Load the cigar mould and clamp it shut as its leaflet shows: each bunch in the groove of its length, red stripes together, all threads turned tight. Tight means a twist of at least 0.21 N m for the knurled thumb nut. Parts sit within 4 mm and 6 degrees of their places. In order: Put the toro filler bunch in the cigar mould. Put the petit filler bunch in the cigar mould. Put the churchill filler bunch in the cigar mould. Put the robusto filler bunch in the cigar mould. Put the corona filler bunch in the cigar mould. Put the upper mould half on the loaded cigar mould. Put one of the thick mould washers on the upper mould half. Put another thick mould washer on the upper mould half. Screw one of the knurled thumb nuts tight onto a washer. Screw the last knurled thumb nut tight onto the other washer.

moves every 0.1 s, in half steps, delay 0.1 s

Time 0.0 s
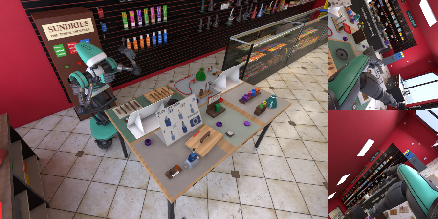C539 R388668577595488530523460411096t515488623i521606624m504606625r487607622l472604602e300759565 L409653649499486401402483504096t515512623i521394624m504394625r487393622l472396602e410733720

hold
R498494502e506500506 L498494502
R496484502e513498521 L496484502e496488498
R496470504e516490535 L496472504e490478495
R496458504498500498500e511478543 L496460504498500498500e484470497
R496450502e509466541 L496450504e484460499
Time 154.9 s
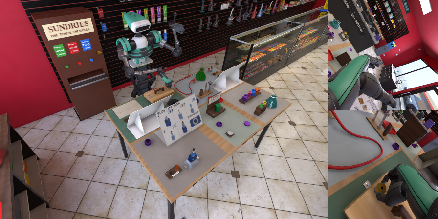C539 R506761671500600500586500448013t515528624i515567625m507545566r490542559l479541553e404706652 L526605683469486406407483534096t515512623i521394624m504394625r487393622l472396602e532691751

hold
R500502500t502505499
Rt501502500i500498500
R498498504t500499500i500501500
R493496508
R489498509t500498500i500501500e494498494
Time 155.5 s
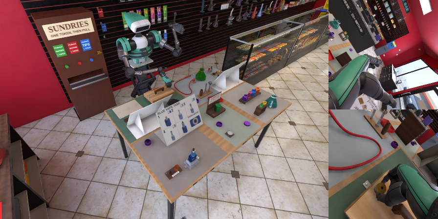C539 R506761672500600500585500447014t515527625i515569626m507545566r490542559l479541553e405706653 L526605683469486406407483534096t515512623i521394624m504394625r487393622l472396602e532691751

R487500507t500497500i500501500
R480500499t500495500i501501499
R471498492t500493500i501502499m500499504r500500502l500499502
R464500493m500499505l501498503
R464500501i500496499m500499507l501498503
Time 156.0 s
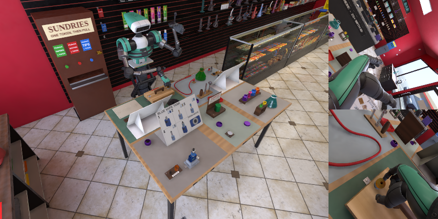C539 R501761671500600500585500447026t515521625i515580626m507544568r490541560l479540554e402706651 L526605683469486406407483534096t515512623i521394624m504394625r487393622l472396602e532691751

R469500514i500493500r500500502l501499503
R476500526i501491500m500500503l500500502
R489500535i502490500r500500502l500500502
R501500538i503491499m500500501r499500502
R517500537l500500502
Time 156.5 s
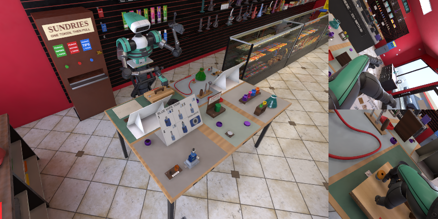C539 R495761675500600500584500446024t515519625i514572625m507543573r490541563l479539558e397707651 L525605683468486406407483534096t515512623i521394624m504394625r487393622l472396602e532691751

R526500526r500500502
R531500510i500502501e529496508
R530500498i499503501
R525500486i499503501r500499501
R520500477i499504501
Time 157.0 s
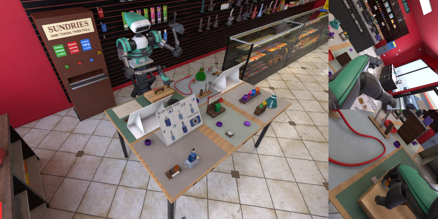C539 R502761679499600500585501447023t515519625i516571625m507543574r490541565l479539560e404708654 L526605683469486406407483533096t515512623i521394624m504394625r487393622l472396602e532691751

R510498469
R499498462i498506501
R485500463i498504500
R474502470
R467500488i498497499
